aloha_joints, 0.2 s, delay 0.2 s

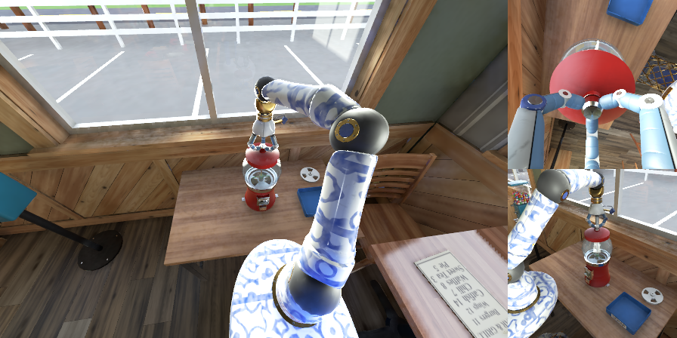R joints 32 36 56 82 -30 78 -142, 556 38 396, 0 0 -100, -98 21 0, 24, tips 0 -20 131, 17 10 131, -17 9 132. Torso joints 581. Base. Head -7 49. Camera 18 141 883, 66 -8 -75, -12 -99 0
[0.559, 0.620, 0.986, 1.435, -0.516, 1.358, -2.484, 0.17, 0.000, -0.020, 0.131, 0.017, 0.010, 0.131, -0.017, 0.009, 0.132, 0.581, 0.000, 0.000, 0.000, -0.121, 0.849]

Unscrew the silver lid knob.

[0.547, 0.614, 0.966, 1.422, -0.496, 1.365, -2.408, 0.16, 0.000, -0.021, 0.131, 0.017, 0.010, 0.131, -0.018, 0.010, 0.132, 0.581, 0.000, 0.000, 0.000, -0.122, 0.849]
